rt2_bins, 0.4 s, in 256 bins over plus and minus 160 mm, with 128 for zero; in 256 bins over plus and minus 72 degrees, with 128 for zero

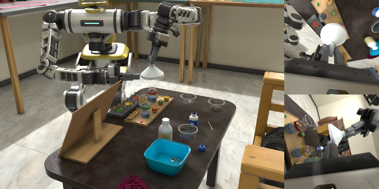R 421 254 161, -3 100 3, 3 -3 100, 0. L 419 316 235, 12 -29 -95, 92 38 0, 16. Base. Camera 1608 360 586, -92 -7 -39, -7 100 -1

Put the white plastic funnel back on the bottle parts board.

0 128 128 128 128 128 128 180 128 128 128 128 128 128 227 128 128 128
